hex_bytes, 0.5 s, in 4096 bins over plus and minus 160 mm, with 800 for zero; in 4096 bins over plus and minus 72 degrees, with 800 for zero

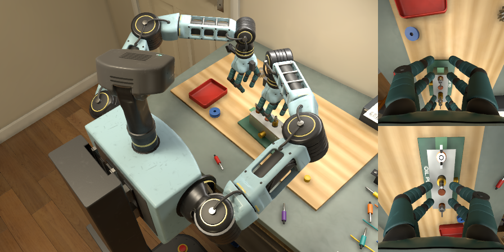R 203 910 846, 0 100 0, -83 0 -56, 30, tips 19 -23 131, 19 23 131, -19 22 131, -19 -23 131. L 117 885 970, 0 100 0, 83 0 56, 26, tips 19 22 131, 19 -20 131, -19 -20 131, -19 20 131. Base. Camera 1033, -7 75 66, 100 9 0

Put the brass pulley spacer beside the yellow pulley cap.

7F7810940800800800BB7800800800800800800800800800800800800800800800800800800C267F37F7802800800800800800800800800800800800800
